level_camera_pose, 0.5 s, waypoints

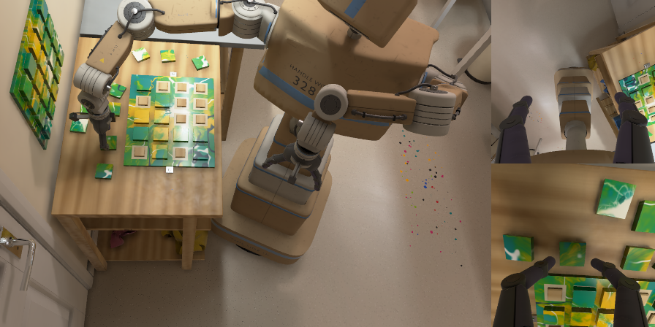R -273 1281 698, 1 100 0, -7 0 100, 56, tips 0 -36 146, 0 36 146. L 263 1033 481, 0 100 0, -92 0 38, 126, tips 0 75 146, 0 -74 147. Base. Camera 1328, 12 89 44, 99 -14 0
R432820424501600500493500600056t500500500i500500500 L566758370500600500408500538126t500500500i500500500 B500500500

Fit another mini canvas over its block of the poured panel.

R432823424500600500493500600056
